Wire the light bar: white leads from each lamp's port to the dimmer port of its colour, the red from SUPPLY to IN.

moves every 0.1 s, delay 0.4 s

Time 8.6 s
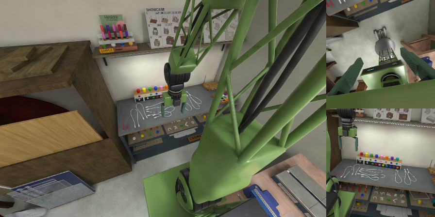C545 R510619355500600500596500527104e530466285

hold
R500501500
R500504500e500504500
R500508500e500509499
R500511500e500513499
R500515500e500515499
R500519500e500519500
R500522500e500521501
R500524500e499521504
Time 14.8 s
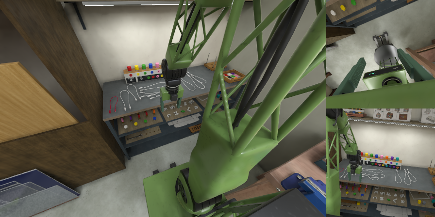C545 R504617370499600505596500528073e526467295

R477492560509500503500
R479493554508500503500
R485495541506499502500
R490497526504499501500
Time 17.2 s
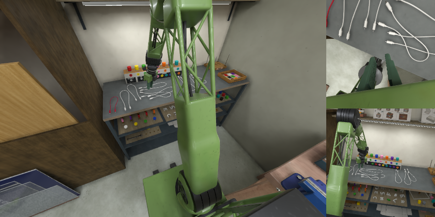C545 R466632434479598501541508591024e505489356

R485517511503473511500
R484517512504474512500
R479523515504477511500
R476528520504480510500
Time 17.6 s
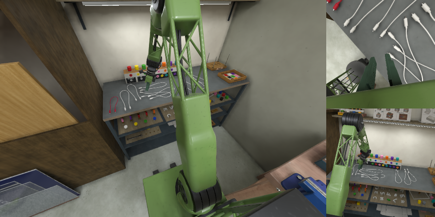C545 R459640439468594491499509600024e503497369

R478526518502488506500
R486518512500495502500
R492509506
R497504503
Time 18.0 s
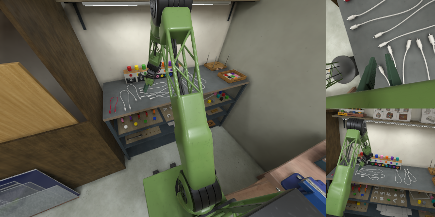C545 R450650446458589482463501593024e500508383

hold
hold
hold
R500511500
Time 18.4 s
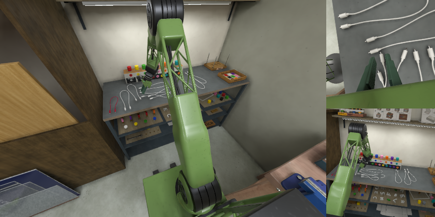C545 R446655450457588480459500591024e497514388

R500522499501501500500
R500526500
R501522499500500500476
R500514499
R500506499
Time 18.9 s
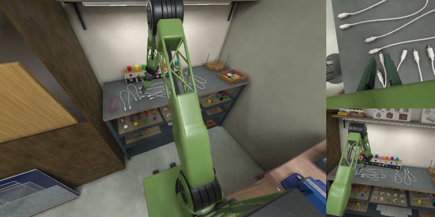C545 R446658450457588481459500591024e496516390

hold
hold
hold
hold
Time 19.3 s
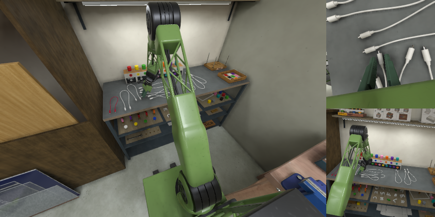C545 R446666449457588481459500591016e495519393

hold
R501486503502501501500
R504472508504503501500
R513467523504511497500
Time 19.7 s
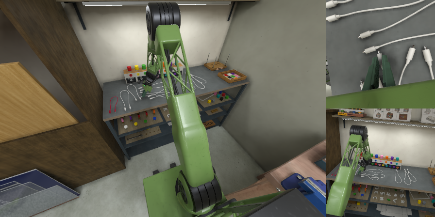C545 R446666449457588481459500591010e495519393

R520474540503521494500
R523485543501527493500
R522493539499529493500
R520499538499530493500
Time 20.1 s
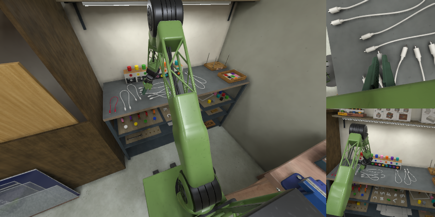C545 R449657455457589489467496594010e498514389

R519501537500531494500
R519500536501531496500
R520500536501531498500
R521500537502531499500
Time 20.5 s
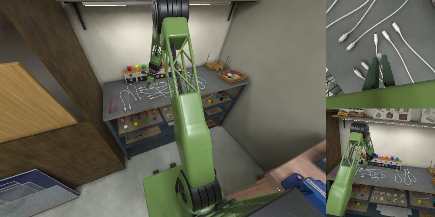C545 R457652470464593503503498600010e502513388

R520501537502531501500
R520500537503531502500
R520501537504530503500
R519500536505529505500
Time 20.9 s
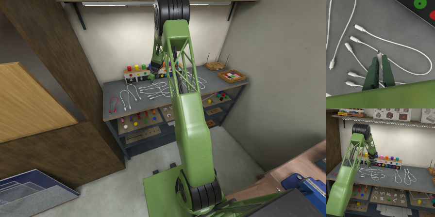C545 R467652489475595520554496584010e504516392

R520503540505527506500
R520507549505522505500
R515512549505516504500
R506515536504508502500
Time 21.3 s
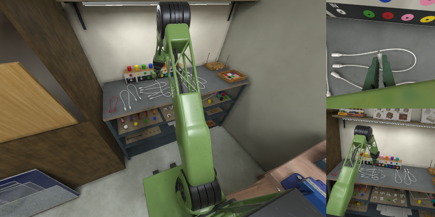C545 R474652503482593533583497556010e505519396

R500511521
R498506510
R499503503
hold
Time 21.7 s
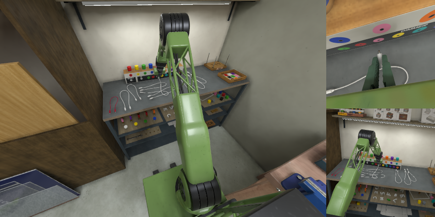C545 R481657524486589544596500529010e507530406

hold
hold
hold
R500501500
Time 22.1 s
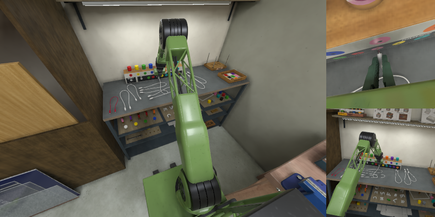C545 R481658527486588545596500529010e507533408

hold
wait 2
R499499501
R498499503
R497499505
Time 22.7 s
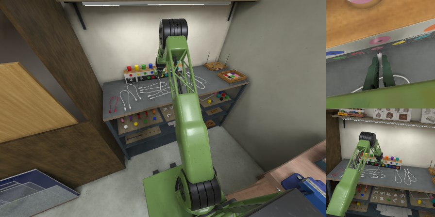C545 R481659527486588545596500529010e507533408

R497500507
R497500509
R497500510
R498500508
hold
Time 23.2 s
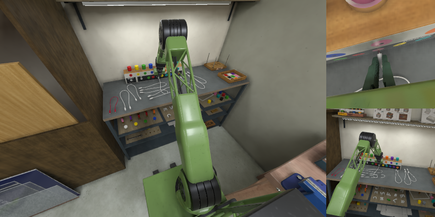C545 R480658528487589544596500529010e506534409

R499500505502500501500
hold
hold
R499500502
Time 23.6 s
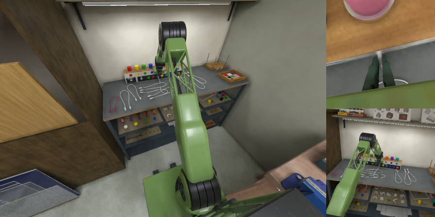C545 R479658530487589543596500529010e506535410

R500500499502500500514
hold
hold
hold
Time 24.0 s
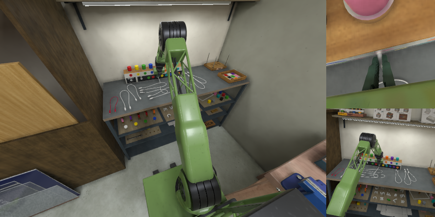C545 R480658530486589544596500529010e506535410

R500499499
R501491494
R499483486499498500500
R491481470497490498500
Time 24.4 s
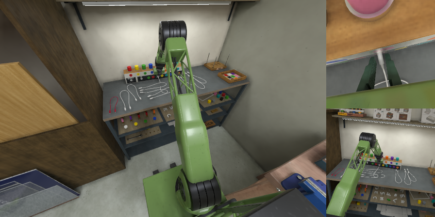C545 R480658530486588545596500529024e506535410

R483486457495482496500
R479493457495477495500
R478499463496474496500
R477503467497472497500
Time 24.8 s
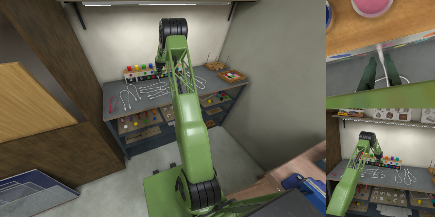C545 R479653525485589544595500532024e506528404

R477504467497471498500
R476505467497471499500
R475505467499471501500
R475504466500471503500
